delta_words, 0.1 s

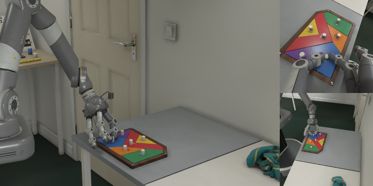R -118 773 1754, 49 79 -37, -47 -12 -87, 9, tips 0 -17 176, 30 94 176, 0 16 178, -30 94 176. Camera 812, 0 32 95, 100 0 0

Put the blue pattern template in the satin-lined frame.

R down 1 tipaway 0 close 1t500499500i500501500m500501500r500500500
